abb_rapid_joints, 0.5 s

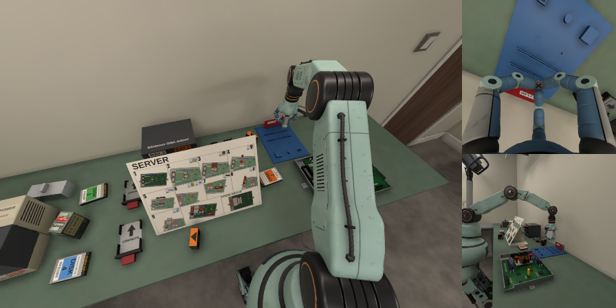R joints 22 50 61 2 63 -113, 594 -240 101, 0 0 -100, 0 100 0, 14, tips 0 -16 132, 13 7 132, -13 7 132. Torso joints 300. Base. Camera 42 189 695, 59 -17 -79, -27 -96 0
MoveAbsJ [21.7,50.1,61.3,2.3,62.7,-112.8], vmax, fine, tool0;
g_MoveTo 14.2;
Set_thumb [0.0,-15.5,132.3];
Set_index [13.3,6.9,131.8];
Set_middle [-12.9,7.2,132.1];
Set_torso [300.0];
Set_base [0.0,0.0,0.0];

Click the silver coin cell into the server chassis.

MoveAbsJ [34.0,46.7,70.3,3.6,57.9,-125.9], vmax, fine, tool0;
g_MoveTo 0.0;
Set_thumb [0.0,-11.3,129.8];
Set_index [7.6,3.8,128.2];
Set_middle [-6.2,3.5,127.8];
Set_base [0.0,0.3,0.0];
